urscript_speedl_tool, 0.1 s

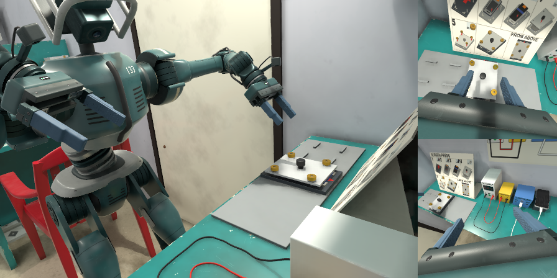R -184 122 421, 79 59 -15, -16 -4 -99, 110. L 192 246 780, 51 71 -49, -70 0 -71, 60. Base. Camera 1234, -4 35 94, 99 10 0

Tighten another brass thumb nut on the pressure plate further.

halt
